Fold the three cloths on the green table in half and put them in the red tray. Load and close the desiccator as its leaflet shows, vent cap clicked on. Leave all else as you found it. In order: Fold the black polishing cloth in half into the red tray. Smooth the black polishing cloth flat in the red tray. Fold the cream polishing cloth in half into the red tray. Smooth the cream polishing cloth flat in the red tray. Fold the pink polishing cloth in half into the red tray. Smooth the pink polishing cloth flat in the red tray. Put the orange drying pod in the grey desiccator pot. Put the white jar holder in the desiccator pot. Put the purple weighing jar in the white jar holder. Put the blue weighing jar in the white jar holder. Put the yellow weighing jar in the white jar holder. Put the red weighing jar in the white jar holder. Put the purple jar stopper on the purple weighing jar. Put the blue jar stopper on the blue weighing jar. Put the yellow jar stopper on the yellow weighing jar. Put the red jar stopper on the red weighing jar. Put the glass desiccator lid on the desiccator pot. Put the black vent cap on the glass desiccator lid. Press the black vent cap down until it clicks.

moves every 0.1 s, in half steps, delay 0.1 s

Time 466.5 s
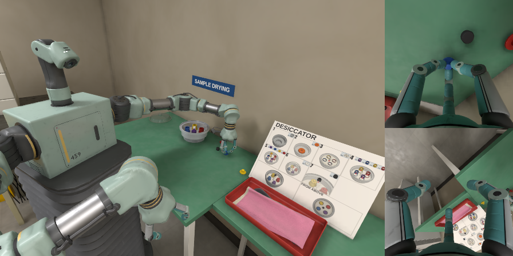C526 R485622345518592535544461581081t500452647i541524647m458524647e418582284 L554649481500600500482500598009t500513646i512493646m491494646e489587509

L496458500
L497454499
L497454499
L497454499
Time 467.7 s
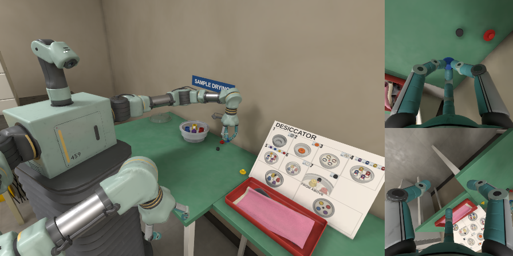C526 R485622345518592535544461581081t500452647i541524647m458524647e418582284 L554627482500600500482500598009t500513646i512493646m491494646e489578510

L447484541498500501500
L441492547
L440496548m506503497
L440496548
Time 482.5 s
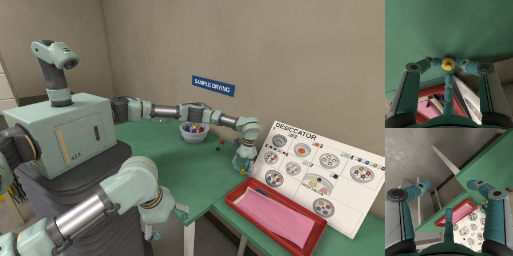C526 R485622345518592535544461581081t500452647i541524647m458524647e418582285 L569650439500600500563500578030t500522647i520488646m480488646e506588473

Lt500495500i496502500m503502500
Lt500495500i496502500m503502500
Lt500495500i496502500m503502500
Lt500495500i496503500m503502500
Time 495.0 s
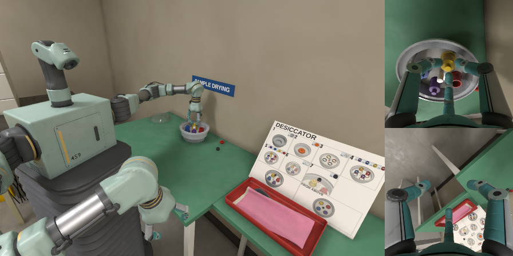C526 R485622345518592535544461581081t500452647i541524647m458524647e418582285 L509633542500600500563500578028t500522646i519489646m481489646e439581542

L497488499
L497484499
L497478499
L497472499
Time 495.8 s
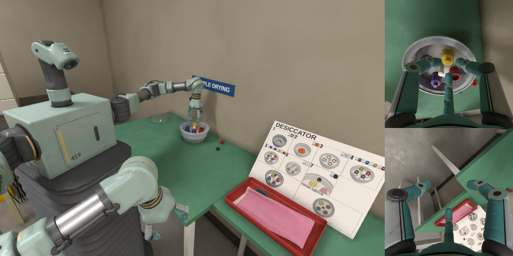C526 R485622345518592535544461581081t500452647i541524647m458524647e418582285 L510627542500600500563500578032t500524646i521488646m479488646e439579542

L527484478501480497500
L534490472501474497500
L542494465500470496500
L546496463501468497500
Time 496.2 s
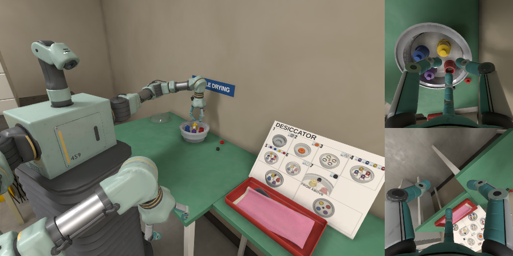C526 R485622345518592535544461581081t500452647i541524647m458524647e418582285 L515625538501600501553499585032t500524646i521488646m479488646e444578541

L546498463503468496500
L546498463501468497500
L546500463502468495500
L546498463500468496500
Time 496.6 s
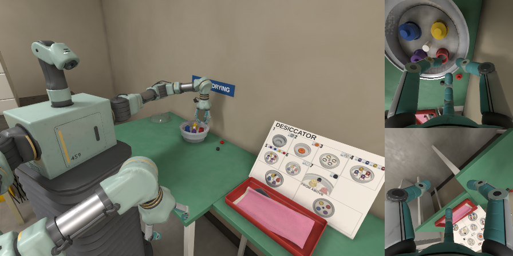C526 R485622345518592535544461581081t500452647i541524647m458524647e418582285 L524625531503600502535497593032t500524646i521488646m479488646e452578538

L546498463502468495500
L546498463501468497500
L546498463501468497500
L546498463501468497500
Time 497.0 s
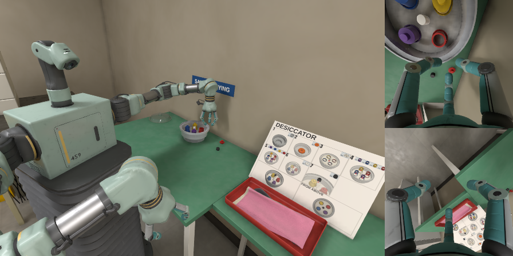C526 R485622345518592535544461581081t500452647i541524647m458524647e418582285 L532625525505600503516496599032t500524646i521488646m479488646e459578535

L546498463502468495500
L546498463502468495500
L544502464500468496500
L541506468501470497500
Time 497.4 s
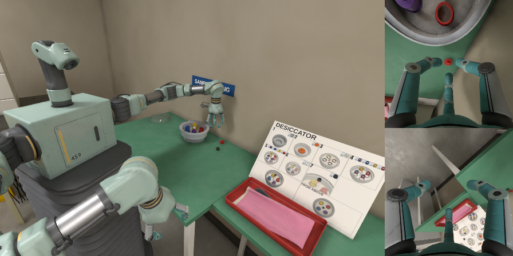C526 R485622345518592535544461581081t500452647i541524647m458524647e418582284 L541626518506600505496496600032t500524646i521488646m479488646e468578530

L535512473501476497500
L528518480501486497500
L518524488
L512528493
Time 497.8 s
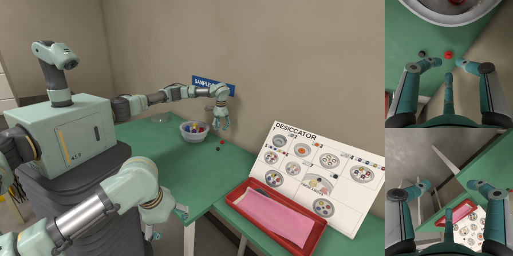C526 R485622345518592535544461581081t500452647i541524647m458524647e418582284 L548629514507600506482496598032t500524646i521488646m479488646e474578525

L510532497500500500500
L510532497
Re505500502 L508532498e514500488
L507530496
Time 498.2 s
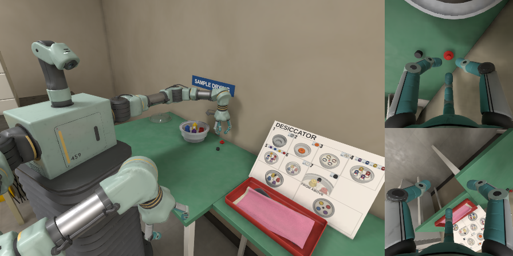C526 R485622345518592535544461581081t500452647i541524647m458524647e418582284 L550635513506600506482496598032t500524646i521488646m479488646e476579523

L507530496
L509530495
L508528498
L506522499
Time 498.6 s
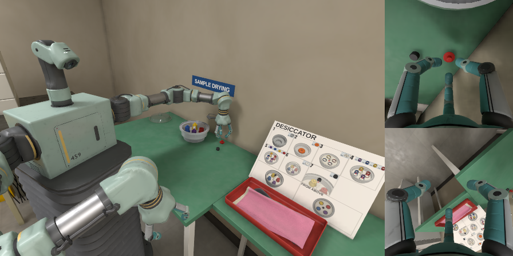C526 R485622345518592535544461581081t500452647i541524647m458524647e418582284 L552641512506600506482496598032t500524646i521488646m479488646e478579522

L502514499
L499506498
hold
hold
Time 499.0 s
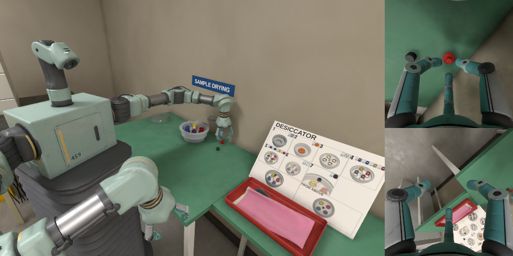C526 R485622345518592535544461581081t500452647i541524647m458524647e418582284 L553644512507600506482496598032t500524646i521488646m479488646e479580521

hold
L497498499
L497500499
L497504499
L497506499
L498510501
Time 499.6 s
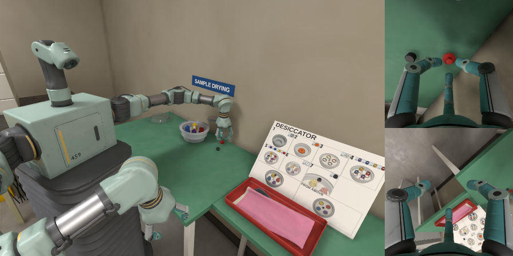C526 R485622345518592535544461581081t500452647i541524647m458524647e418582284 L553645512507600506482496598032t500524646i521488646m479488646e479580521

L498510501500498500500
L498510501
L496510500
L496510500
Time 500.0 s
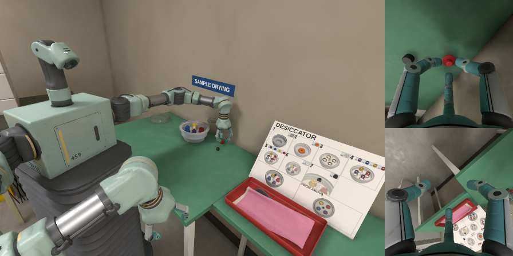C526 R485622345518592535544461581081t500452647i541524647m458524647e418582284 L553647513506600506481496598032t500524646i521488646m479488646e480581520

L496508500
L498506501
hold
L497500499
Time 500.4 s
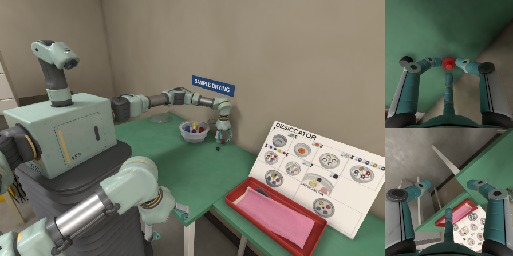C526 R485622345518592535544461581081t500452647i541524647m458524647e418582284 L553649513506600506481496598032t500524646i521488646m479488646e480582520

hold
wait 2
Lt500496500i497502500m503502500
hold
Lt500496500m503502500
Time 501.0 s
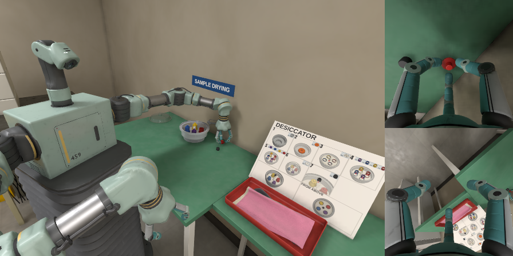C526 R485622345518592535544461581081t500452647i541524647m458524647e418582284 L553650513506600506481496598031t500523646i521488646m480488646e480582520

Lt500496500i497502500m504502500
Lt500496500i497502500
Lt500496500i497502500m504502500
Lt500496500i496502500m504502500
